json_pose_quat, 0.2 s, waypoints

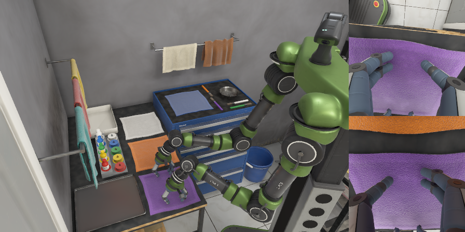R 604 -57 32, -1 0 -100, -84 -54 1, 50, tips 0 -34 146, 12 33 147, -12 33 147. L 515 105 32, 0 -1 -100, 86 50 -1, 51, tips 0 35 146, 12 -33 147, -12 -34 147. Base. Camera 386 894 1104, 14 -81 -58, -99 -17 0
{"right": {"position": [0.604, -0.057, 0.032], "rotation": [0.002, 0.878, -0.478, -0.002], "gripper": 0.050, "thumb": [0.000, -0.034, 0.146], "index": [0.012, 0.033, 0.147], "middle": [-0.012, 0.033, 0.147]}, "left": {"position": [0.515, 0.105, 0.032], "rotation": [0.000, 0.499, 0.867, -0.003], "gripper": 0.051, "thumb": [0.000, 0.035, 0.146], "index": [0.012, -0.033, 0.147], "middle": [-0.012, -0.034, 0.147]}, "base": [0.000, 0.000, 0.000]}

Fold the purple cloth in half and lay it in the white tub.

{"right": {"position": [0.604, -0.056, 0.024]}, "left": {"position": [0.515, 0.106, 0.024]}}
